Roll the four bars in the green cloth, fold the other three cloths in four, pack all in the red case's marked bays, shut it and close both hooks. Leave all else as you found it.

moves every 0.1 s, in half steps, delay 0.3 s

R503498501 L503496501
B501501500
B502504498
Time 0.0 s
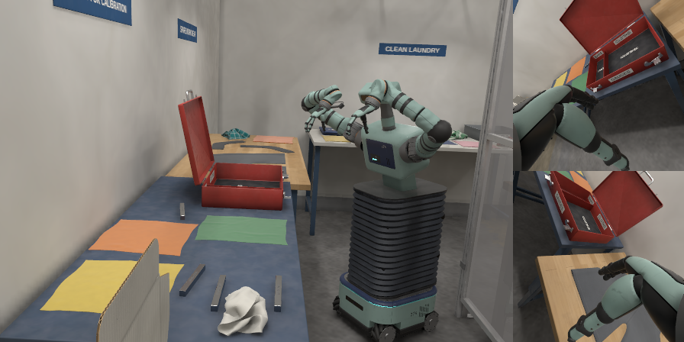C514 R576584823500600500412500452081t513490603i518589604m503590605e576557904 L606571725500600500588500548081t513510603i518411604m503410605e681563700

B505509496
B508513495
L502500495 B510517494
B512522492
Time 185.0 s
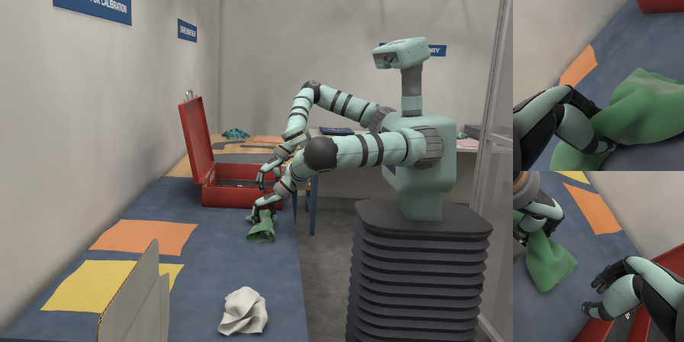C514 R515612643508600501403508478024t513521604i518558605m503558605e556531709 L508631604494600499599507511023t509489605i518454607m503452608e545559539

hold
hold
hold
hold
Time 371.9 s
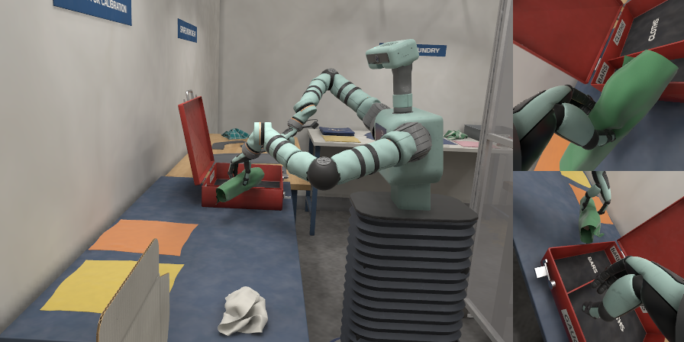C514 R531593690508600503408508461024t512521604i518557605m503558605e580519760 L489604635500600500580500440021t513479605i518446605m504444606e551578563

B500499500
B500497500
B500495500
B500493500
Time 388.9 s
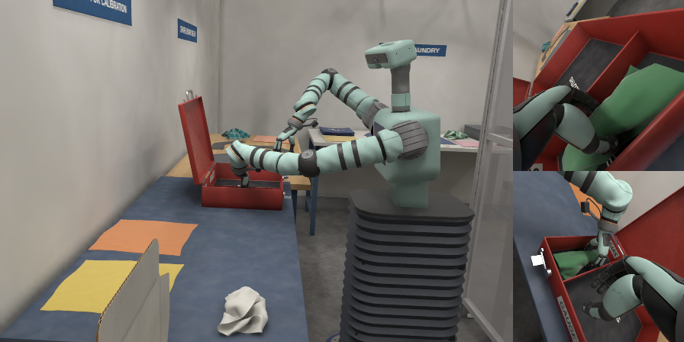C514 R531593698508600503408508461024t512521604i518557605m503558605e581519767 L492627674499600495490495401041t512487604i518434605m503433605e547581612

L502470495
L504466494m500502500
L505464496
L503466497
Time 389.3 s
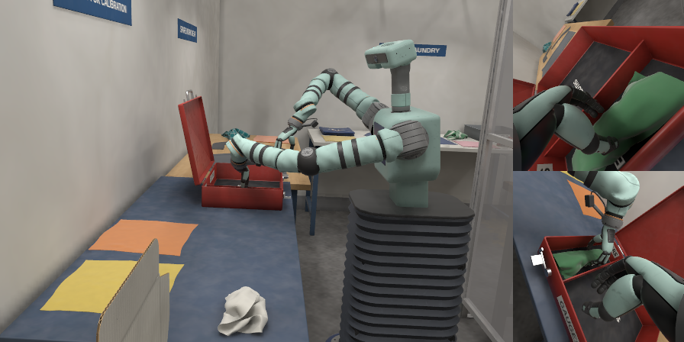C514 R531593698508600503408508461024t512521604i518557605m503558605e581519767 L492622674499600495490495401043t512488604i518433605m504431605e546579611

L503472497
L503484497
L503494497
hold
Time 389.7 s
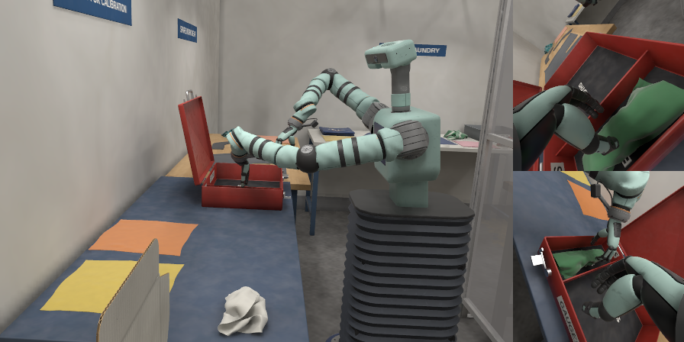C514 R531593698508600503408508461024t512521604i518557605m503558605e581519767 L492615673499600495490495401042t512488604i518433605m503433605e545577609

hold
hold
hold
L505496496
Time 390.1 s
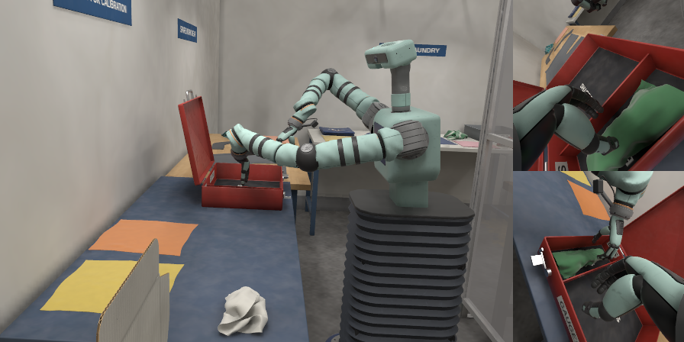C514 R531593698508600503408508461024t512521604i518557605m503558605e581519767 L492614673499600495490495401042t512488604i518433605m504433605e545576609

hold
hold
hold
hold
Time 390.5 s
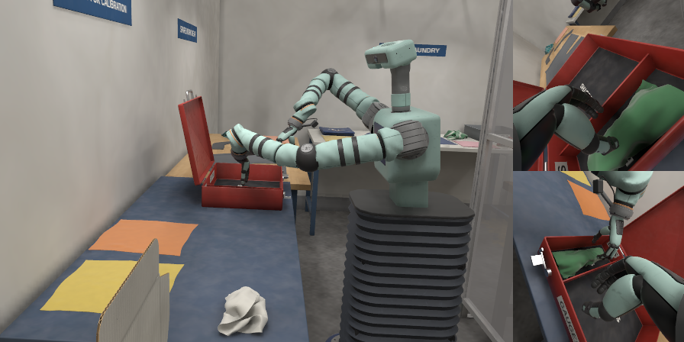C514 R531593698508600503408508461024t512521604i518557605m503558605e581519767 L492614673499600495490495401042t512488604i518433605m504433605e545576609

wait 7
L502486495500496500500t500499500i500501500
L503472490500490500500m500502500
L503464486503488501500t501494500i500504500m500501500
L502462484503486501500t500498500i500502500m500501500
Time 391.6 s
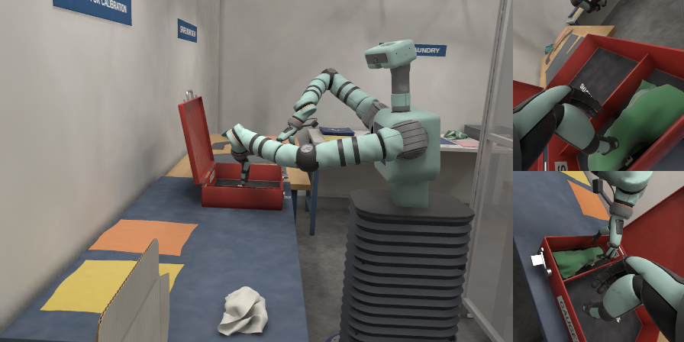C514 R531593698508600503408508461024t512521604i518557605m503558605e581519767 L492614673499600495490495401042t512488604i518433605m504433605e545576608

L501466482502482499500t500495500i500503500m500501500
L500474483502480499500t500501500i500499500
L500486483502480499500i500499500m500501500
L498494479502480499500t500501500i500499500m500501500e501500471
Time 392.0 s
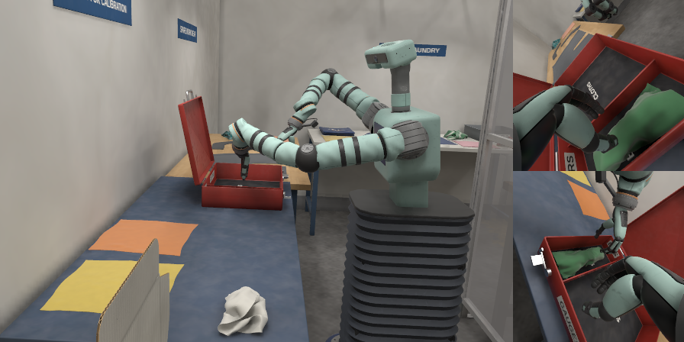C514 R531593698508600503408508461024t512521604i518557605m503558605e581519767 L492607670499600496499496400037t513485605i518436605m504434605e544575603

L495498476502476499500i500501500
L492500475502472499500m500501500
L489500472501470502500
L486500471501468502500t500499500i500501500m500501500
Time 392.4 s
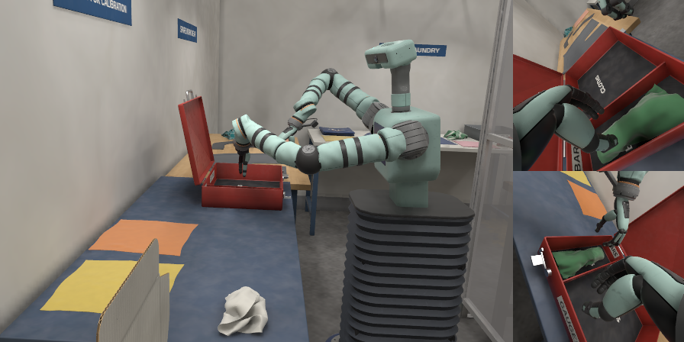C514 R531593698508600503408508461024t512521604i518557605m503558605e581519767 L491604667500600497514497401037t513485605i518436605m504435605e544575597

L484502470502468499500
L481502469502466499500m500501500
L480500467501464502500
L480500465501464502500m500499500
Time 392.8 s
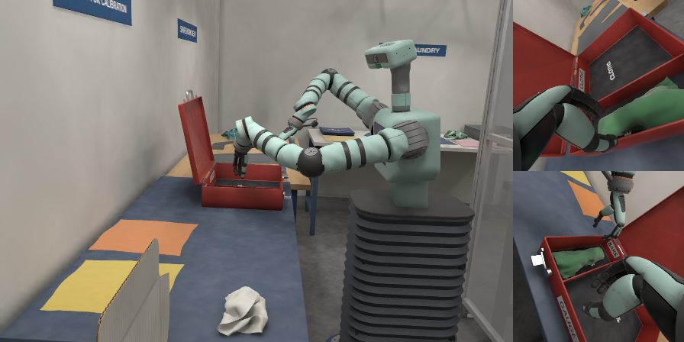C514 R531593698508600503408508461024t512521604i518557605m503558605e581519767 L489604662500600498534498406036t513485605i518437605m504436605e545576590

L478502466500462500500t500499500i500501500m500501500
L478502466500462500500m500499500
L475502465501462502500t500495499i500503499m500501500
L476502467501462502500t500499500i500501500m500501500
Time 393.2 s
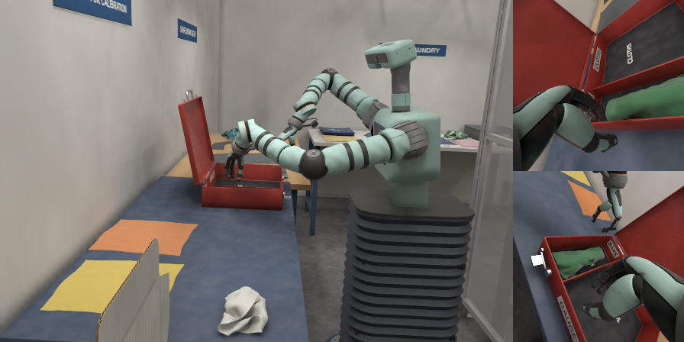C514 R531593698508600503408508461024t512521604i518557605m503558605e581519767 L483606654501600499560499420035t513484605i518437605m504437605e546576584

L478502466501462502500t500496500i500503500
L478500466498464501500t500501500i500499500
L477502468498466501500t500501500
L477502470501466502500i500499500m500501500
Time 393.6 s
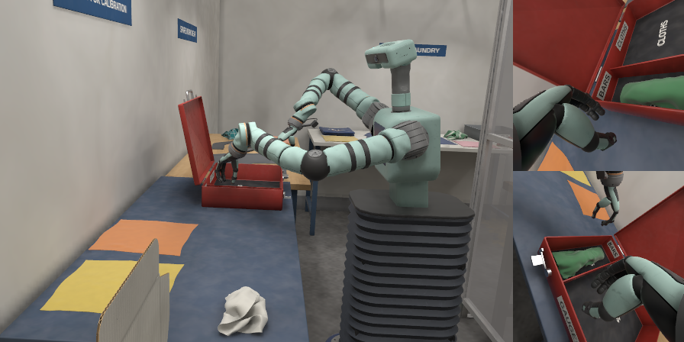C514 R531593698508600503408508461024t512521604i518557605m503558605e581519767 L477607647501600500581499441030t513481604i518439605m504437605e547576581

L480502471501468502500
L483500473498470501500
L484500476498474501500
L487500477501476502500m500499500
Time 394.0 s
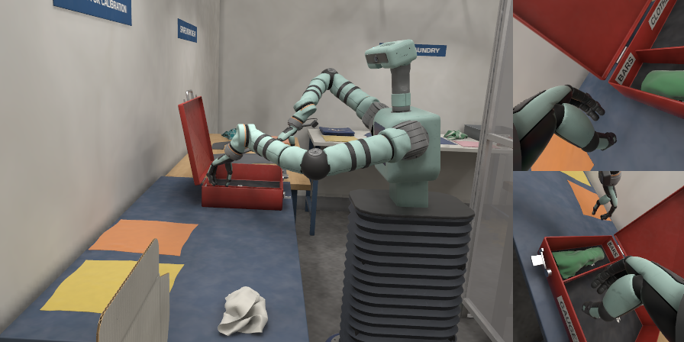C514 R531593698508600503408508461024t512521604i518557605m503558605e581519767 L472608640501600500594499465031t513482604i518439605m504438605e547575581

L488500481501478502500m500500501
L491498484498482501500
L496498491m500501500
hold
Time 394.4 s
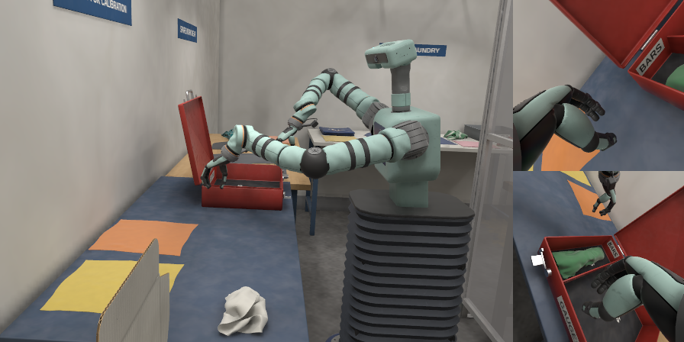C514 R531593698508600503408508461024t512521604i518557605m503558605e581519767 L468609634500600501599500485031t513482604i518439605m504439605e546574582

L502496499501500502500
hold
L504496499
hold
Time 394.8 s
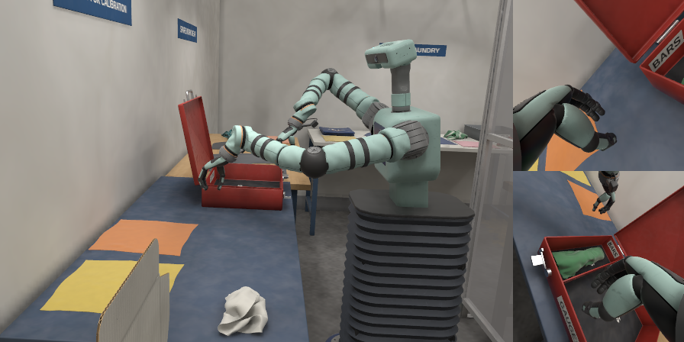C514 R531593698508600503408508461024t512521604i518557605m503558605e581519767 L466609632500600500600500493031t513482604i518439605m504439605e546574583

hold
B502505500
B505514500
B509524500
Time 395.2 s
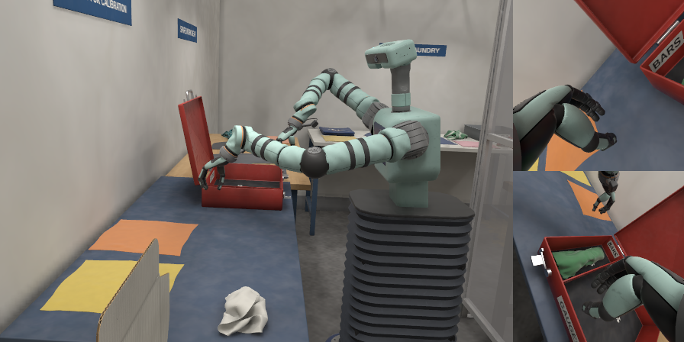C514 R531593698508600503408508461024t512521604i518557605m503558605e581519767 L466609632499600500600501493030t513482604i518439605m504439605e546574582

B513534501
B516543501
B519550500
B521555500
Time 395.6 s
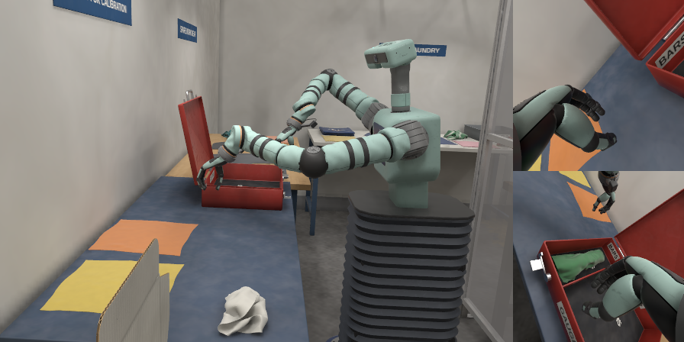C514 R529593693508600503408508461024t512521604i518557605m503558605e578519761 L464608628499600500600501493030t513482604i518439605m504439605e544574576

B522559501
B523561501
B523561501
B523560501
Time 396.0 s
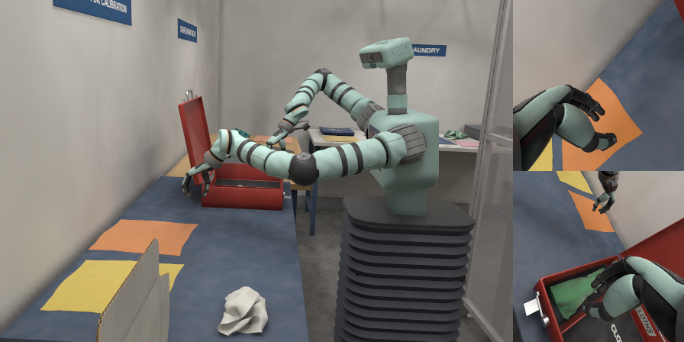C514 R519593671508600503409508460024t512521604i518557605m503558605e569519741 L454609605500600500600500493030t513482604i518439605m504439605e535574556

B522558500
B520553500
B517546501
B514538501
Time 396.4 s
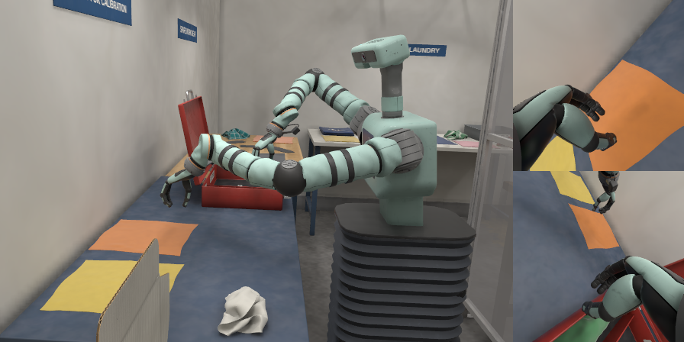C514 R508593644508600503409508460024t512521604i518557605m503558605e557519715 L443609579500600500600501494030t513482604i518439605m504439605e524574529

B511529500
B507520500
B503510500
hold
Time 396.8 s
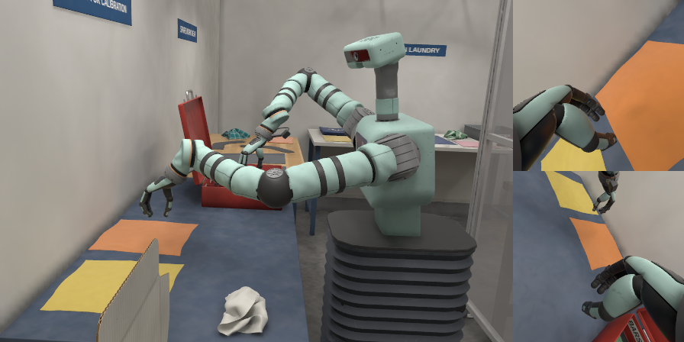C514 R499593623508600504409509460024t512521604i518557605m503558605e549519694 L434609557500600501600500494030t513482604i518439605m504439605e515574509

hold
hold
hold
hold
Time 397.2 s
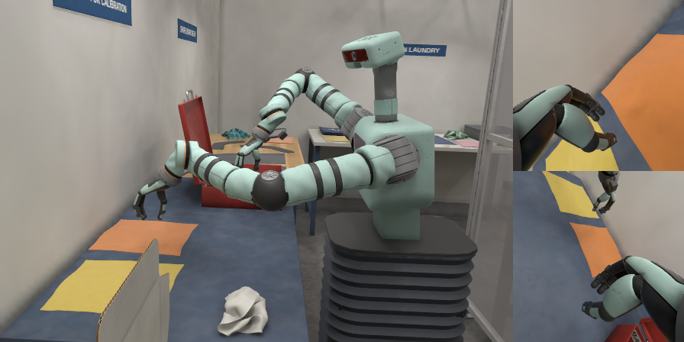C514 R497592618508600503409509460024t512521604i518557605m503558605e547519689 L432609552500600500600500494030t513482604i518439605m504439605e513574503

hold
hold
hold
hold
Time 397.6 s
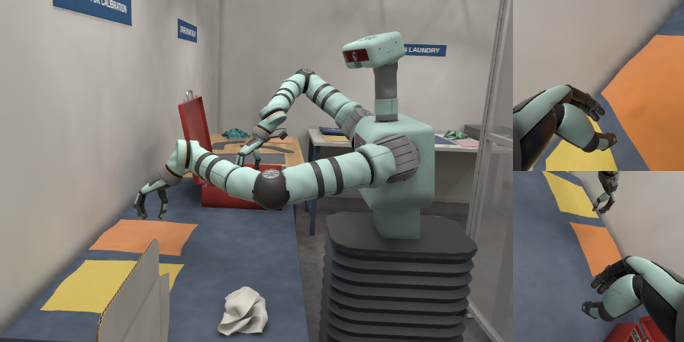C514 R497593619508600503409508460024t512521604i518557605m503558605e546519689 L432609553500600500600500494030t513482604i518439605m504439605e513574503

hold
R503498497497502499500
R503498492491508495500
R506498483484516487500
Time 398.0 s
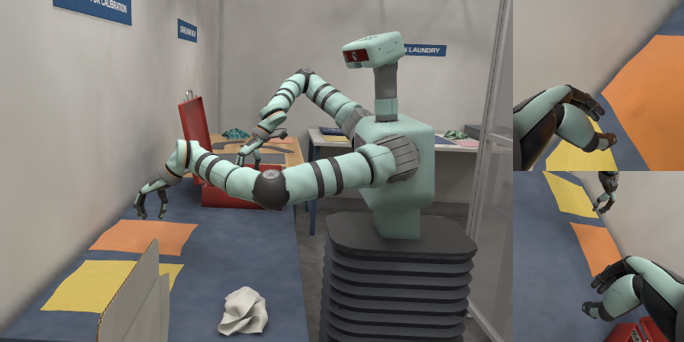C514 R497593619508600503409508460024t512521604i518557605m503558605e546519689 L432609553499600500600501494030t513482604i518439605m504439605e513574503

R509496473472528479500e491504495
R509494462460540471500e490506496
R507488452450552462500e488512496
R504480445442562452500e486516497
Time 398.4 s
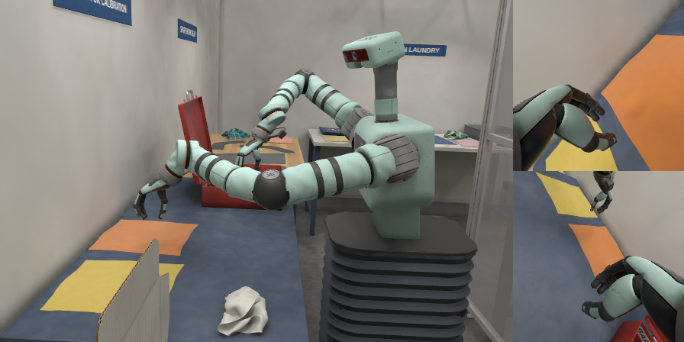C514 R498593617513599496407511465024t512521604i518557605m503558605e546520689 L432609553500600500600501494030t513482604i518439605m504439605e513574503

R495472439436572442500e484520498
R484460438430582433500e482524499
R469450439424590423500e482524499
R453442448418596412500e481526497
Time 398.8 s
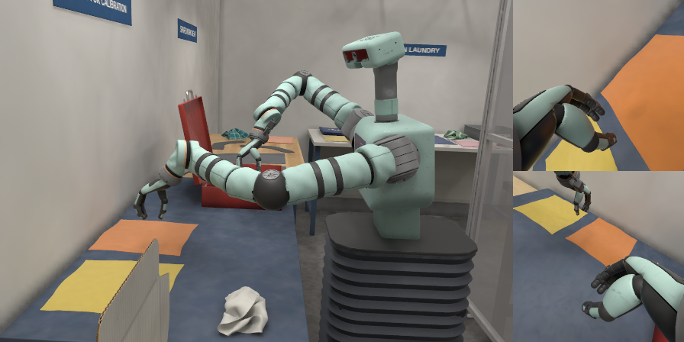C514 R499590605530583454405531495024t512521604i518557605m503558605e544522688 L432609553500600500600500494030t513482604i518439605m504439605e513574503

R438440463416600402500e482530499
R423442479411602391500e482532499
R410450497408602384500e480538497
R405462515404600379500
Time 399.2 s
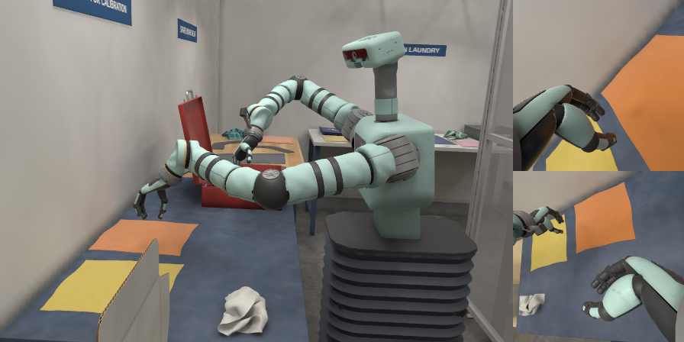C514 R492578591512526404446583515024t512521604i518557605m503558605e540526688 L432609553499600500600501494030t513482604i518439605m504439605e513574503

R405476532402596378500
R409492543399590377500
R419506550398586379500
R431520554398582386500
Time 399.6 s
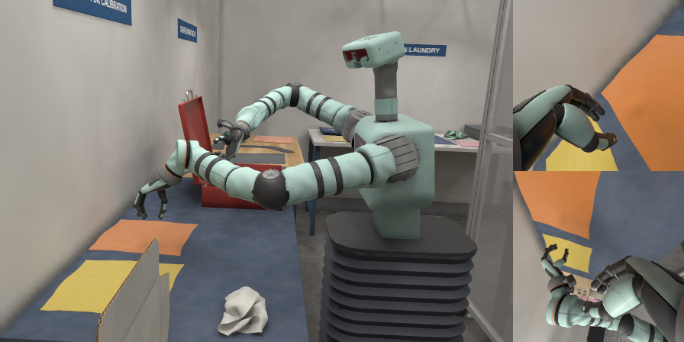C514 R470566590438483423524589460024t512521604i518557605m503558605e536533687 L432609553499600500600501494030t513482604i518439605m504439605e513574503

R443528551401576393500
R455534548405570402500e490530497
R465536542411564413500
R474536536418560423500
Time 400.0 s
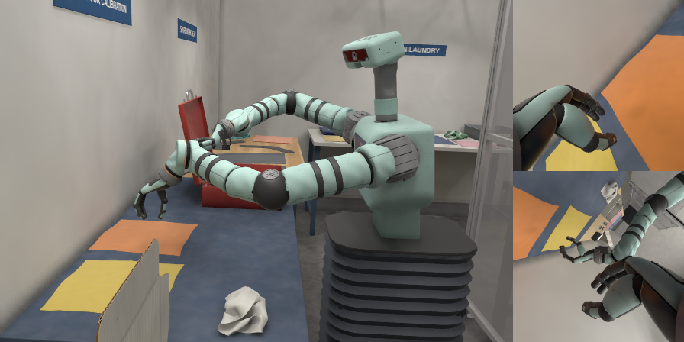C514 R450569602405525480521502402024t512521604i518557605m503558605e534540687 L432609553499600500600501494030t513482604i518439605m504439605e513574503

R482530531428552434500
R489526526439544445500e495520498
R493522520452536457500e493512494
R495516515466528468500e497512497
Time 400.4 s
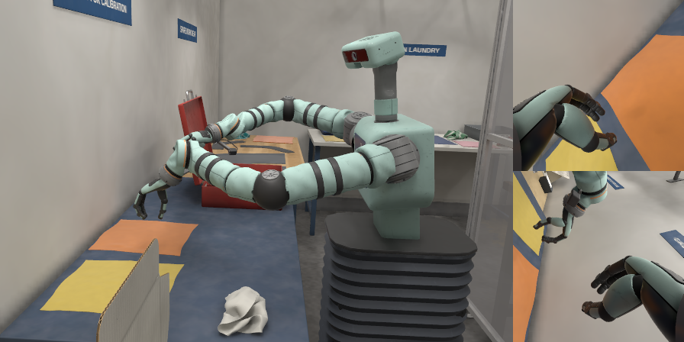C514 R442580612434574486455446429024t512521604i518557605m503558605e532546687 L432609553499600500600501494030t513482604i518439605m504439605e513574503

R499508507477518481500e497510497
R501504502490508491500
hold
hold
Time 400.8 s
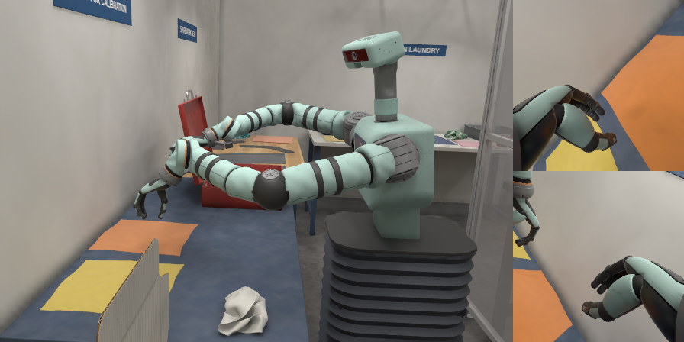C514 R440585617457585470421448467024t512521604i518557605m503558605e532549687 L432609553499600500600501494030t513482604i518439605m504439605e513574503

R504496499501500502500
hold
R499504498503504497500t500499500i500501500 L500500500
R491520495505510491500 L493504503
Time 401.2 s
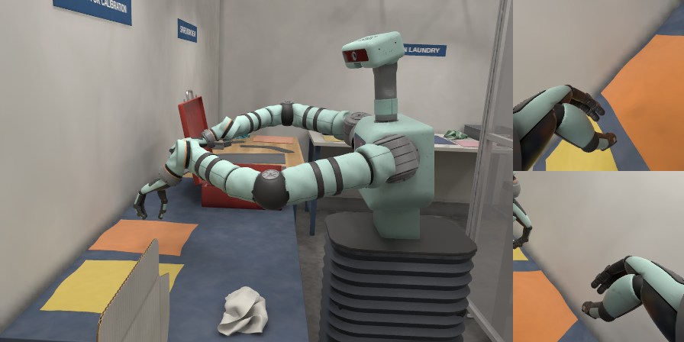C514 R440586617459585468418450473024t512521604i518557605m503558605e532550687 L432609553500600500600501494030t513482604i518439605m504439605e513574503

R485534489509514486500t500498500i500501500m500501500 L487508505500502500500
R480544487512518482500i500501500 L483514507
R474550484514522477500i500502500m500502500 L481516506501502502500
R473554485514524475500 L479518506
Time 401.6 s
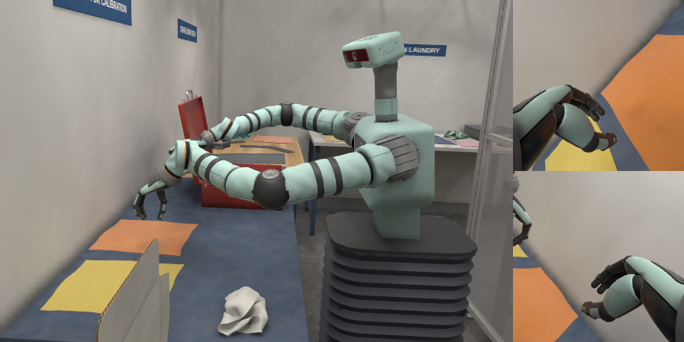C514 R439589617460587471415453475024t512521604i518558605m503558605e530550685 L431610553500600500600500494030t513482604i518439605m504439605e513574505

R474556484514524475500t500499500 L481518506499502503500
R475558486513522478500 L483518507
R476554488512520480500t500498500i500501500 L485520506
R479552491509516484500 L488524503501500502500
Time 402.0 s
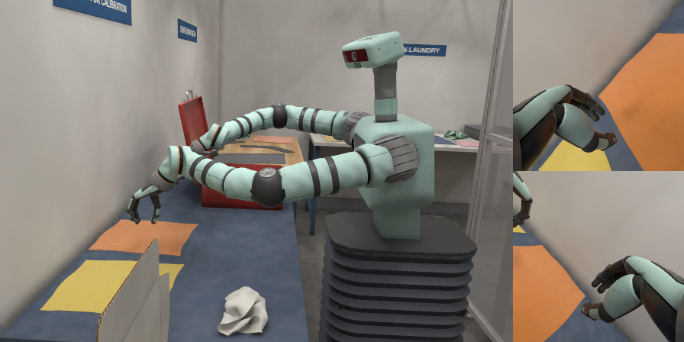C514 R434601614473595485406470485027t512520604i518560605m503560605e522551673 L426614555500600500600501492030t513482604i518439605m504439605e511574510

R484546493506514487500 L493530503
R488542496505510491500 L494534502500500504500
R490540497504508494500 L494534500
R490538497502508495500 L494534502
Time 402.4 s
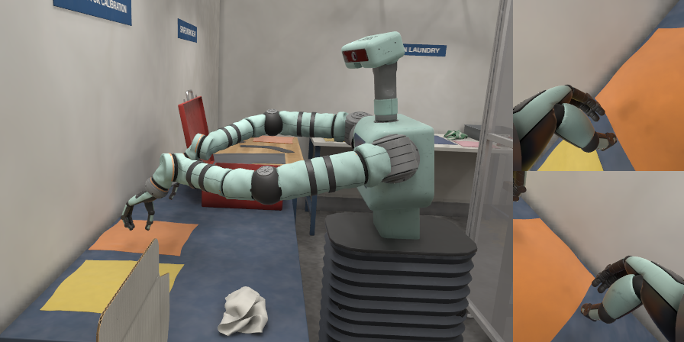C514 R428614612487599495401487497030t512518604i518561605m503560605e516556658 L422619556499600500600501491030t513482604i518439605m504439605e511575517

R491536499502508495500 L496530501
R494536500503506497500 L498524501
R495530498503504497500 L501514502501500502500
R497522499503504497500
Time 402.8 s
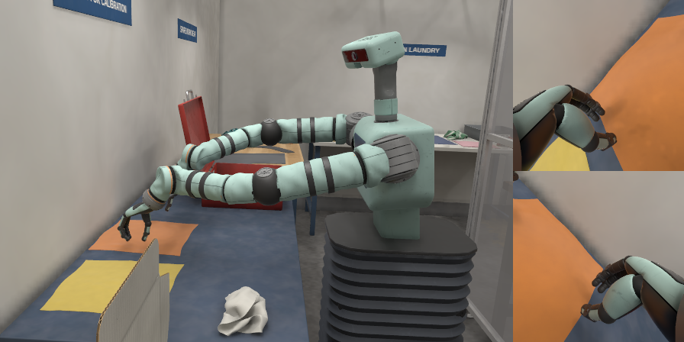C514 R425623611493600498400494504030t512518604i518561605m503560605e515563647 L420628557497600500600503491030t513482604i518439605m504439605e511577523

R502514499 L506496498
R506504500
hold
L509496501
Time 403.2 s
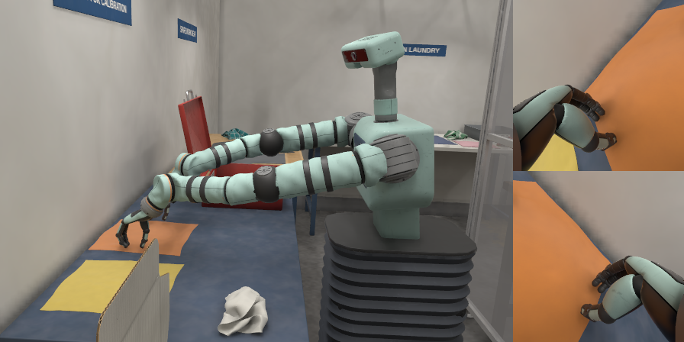C514 R423631611497600500400497508030t512518604i518561605m503560605e515570636 L418632557497600500600503491030t513482604i518439605m504439605e512577528

hold
hold
hold
R507498501 L506498500
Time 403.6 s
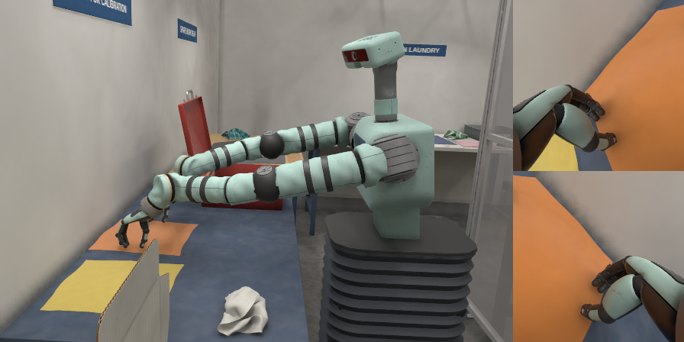C514 R423632611497600500400497508030t512518604i518561605m503560605e516571634 L418632557497600500600503491030t513482604i518439605m504439605e512577528

R507502501 L506500500
R507502501 L508500499
R509502501 L508500499
R509500501 L508500499
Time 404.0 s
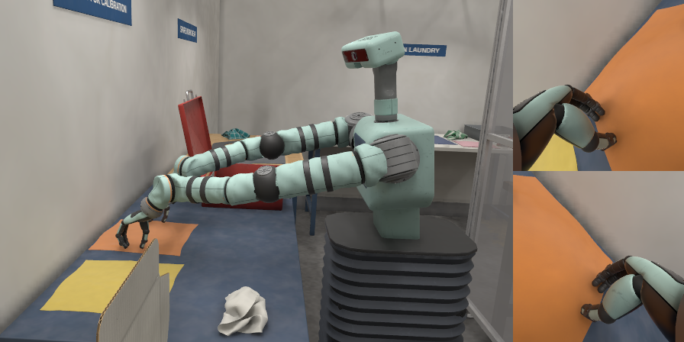C514 R422633611497600500400497508030t512518604i518561605m503560605e516571634 L418633557497600500600503491030t513482604i518439605m504439605e512577528

hold
hold
Rt501500501
Rt501501501i500498500m500499500 Lt500499500i500502500m500502500
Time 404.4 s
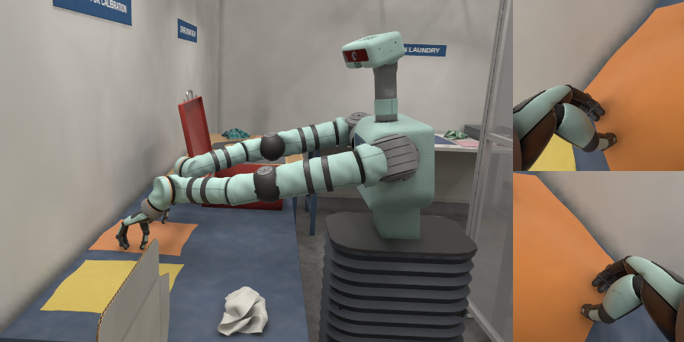C514 R423633611497600500400497508030t512518604i518561605m503560605e516572632 L418633557497600500600503491030t513482604i518439605m504439605e512577529

Rt501503500m501498500 Lt500497500m500501500
Rt501507498i500495499m501496499 Lt500499500m500501500
Rt500501500i500499500m501500500 Lt500498500i500501500
Rt500501500i500499500m500499500 Lt501494499i500504499m500502499
Rt500501500 Lt500501500i500499500m500499500
Rt500499500 Lt500497500i500502500m500501500
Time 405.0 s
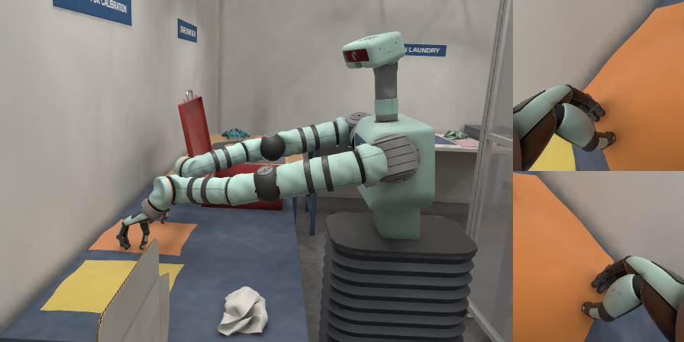C514 R423634611497600500400497508023t513522604i518557605m504557605e516572632 L418633557497600500600503491027t513480604i518441605m504441605e512577529

Rt500502500i500498500m500499500 Lt500501501i500500501m500501501
Rt500506499i500496499m500498499 Lt500499500i500501500m500500501
Rt501509498i500494499m500497499 Lt500494499i500504499m500502500
Rt501508498i500495499m500497499 Lt500499500i500502500m500503500
Rt501506499m500497500 Lt500499500m500502499
